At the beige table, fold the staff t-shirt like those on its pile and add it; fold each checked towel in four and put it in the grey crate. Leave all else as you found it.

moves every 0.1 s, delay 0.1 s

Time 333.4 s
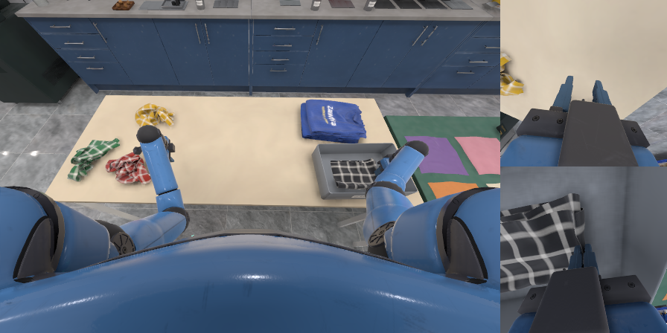C562 R666697342506600504600494502008e603625288 L402678356488597521514523404040e436648273 E500562

hold
R500499500
hold
hold
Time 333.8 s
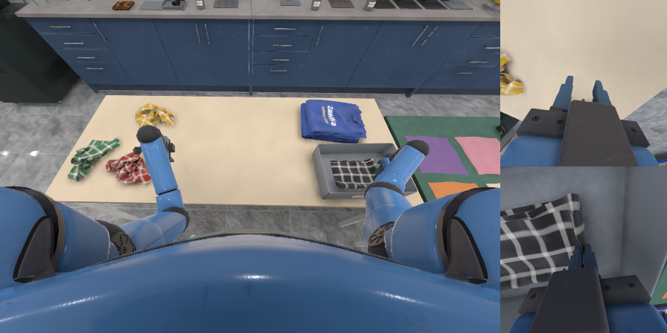C562 R665696342506600503600494502008e603626287 L402678356488597521514523404040e436648273 E500562

hold
R500496500e501495501 L500496500e500496500
R500490500e501489501 L500490500e500490500
R500483500e501482501 L500483500e500483500
R500478499e500479500 L500478500e500479501
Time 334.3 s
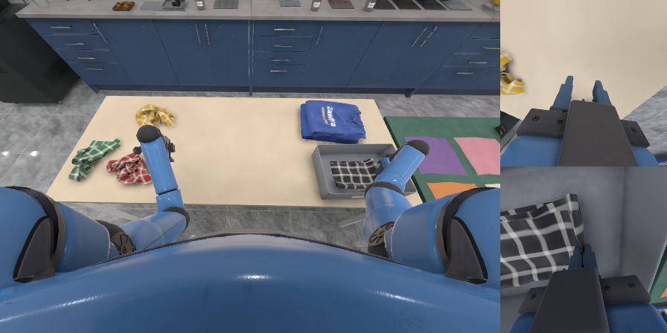C562 R666696342506600503600494502008e603625287 L402678356488597521514523404040e436648273 E500562

R500474499e500479500 L500474500e499478502
R500473499e500480500 L500473499e499479502
R500477500e500479500 L500477500e500480501
R500480500e501479501 L500480500e500480500
